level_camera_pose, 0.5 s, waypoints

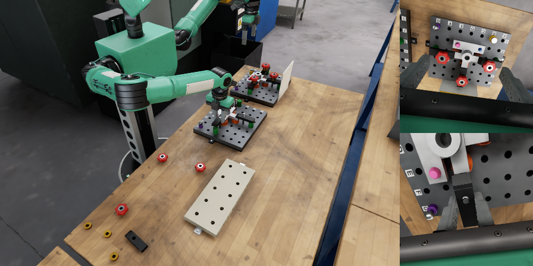R 60 734 895, 0 100 0, 84 0 -54, 26. L 232 538 1306, -1 100 0, 51 0 86, 110. Base. Camera 824, -3 67 74, 100 4 0
R515684474500600500584500446026 L558635577499600500551500586110 B500500500

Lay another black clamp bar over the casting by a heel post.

R515687474500600500584500446000
